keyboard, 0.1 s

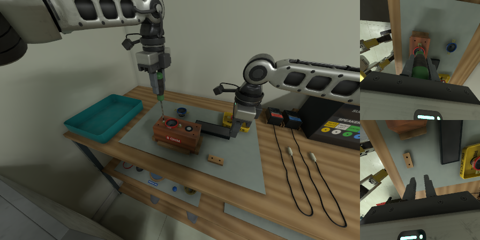R 189 301 298, 0 100 -1, 36 1 93, 22. L -75 190 403, 1 100 0, 46 0 89, 29. Base. Head 0 40. Camera 1294, 0 64 77, 100 0 0

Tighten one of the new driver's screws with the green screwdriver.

L> f3 q6 x29
